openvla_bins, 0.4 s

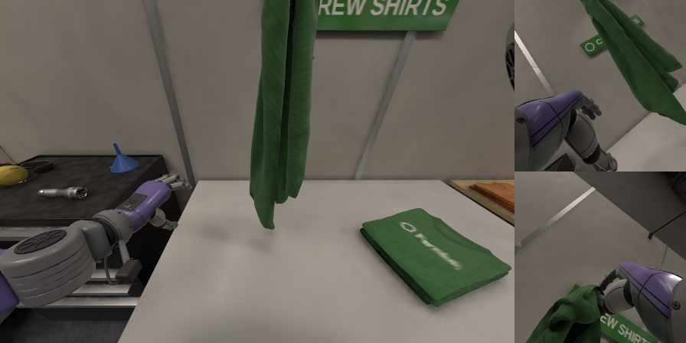R 76 -416 228, 0 0 100, -1 -100 0, 0, tips 18 55 120, 22 71 126, 5 38 120, -12 53 122. L -193 84 428, 16 32 93, -20 94 -29, 80, tips 15 0 124, 21 -94 126, 4 -94 125, -13 -94 121. Base. Head 0 32. Camera 1390, 0 -85 -53

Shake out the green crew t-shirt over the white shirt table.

128 128 128 128 128 128 0 128 128 128 128 128 128 128 128 128 128 128 128 128 128 128 128 128 128 211 128 128 128 128 128 128 128 128 128 128 128 128 128 128 128 128 128
